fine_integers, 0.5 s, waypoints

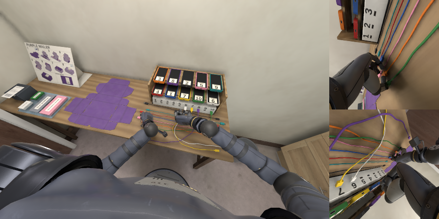R 505 11 124, 93 31 -20, -37 76 -53, 0, tips 21 44 80, 17 47 124, 6 43 74, -10 41 66, -22 38 59. L 439 242 3, 4 59 -81, -100 -2 -7, 9, tips 13 -30 105, 18 -65 107, 6 -44 74, -10 -40 66, -22 -39 59. Base. Head 14 55. Camera 117 16 668, 56 14 -82, 24 -97 0
50470,1124,12437,-7668,15997,-1756,0,2102,4424,8043,1729,4720,12432,615,4336,7447,-994,4051,6587,-2212,3842,5946,43894,24152,250,-18824,18043,5405,929,1283,-3012,10510,1782,-6524,10750,612,-4359,7422,-998,-3971,6586,-2166,-3904,5925,0,0,0,2414,9600

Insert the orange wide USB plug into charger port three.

50681,1196,12312,-7682,16017,-1758,0,2092,4433,8049,1706,4826,12463,618,4315,7480,-992,4053,6577,-2209,3843,5937,43683,22967,-389,-18821,17997,5385,1893,2971,-2194,10912,1682,-6724,10750,609,-4361,7434,-1007,-3984,6622,-2150,-3906,5964,15,0,4,2434,9594
